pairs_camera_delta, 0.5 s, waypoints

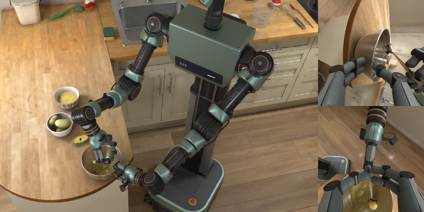R -199 227 1566, 44 81 39, -45 57 -69, 2, tips 0 -12 130, 12 8 131, -12 7 130. L -187 275 1619, -71 -12 69, -33 -81 -48, 12, tips 0 9 145, 12 -21 146, -12 -21 146. Camera 1495, 5 -66 -75

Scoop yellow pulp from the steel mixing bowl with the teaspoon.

R: position x=+3 y=-2 z=+20 rotation rx=-8.7 ry=-1.2 rz=-20.2 grip=-2 thumb thumb_x=+0 thumb_y=+3 thumb_z=-2 index index_x=+0 index_y=-1 index_z=+0 middle middle_x=+0 middle_y=-3 middle_z=-2 | L: position x=+0 y=+0 z=+1 rotation rx=+0.2 ry=-0.3 rz=+0.3 grip=-12 thumb thumb_x=+0 thumb_y=-5 thumb_z=-2 index index_x=+0 index_y=+1 index_z=+0 middle middle_x=+0 middle_y=+3 middle_z=-1
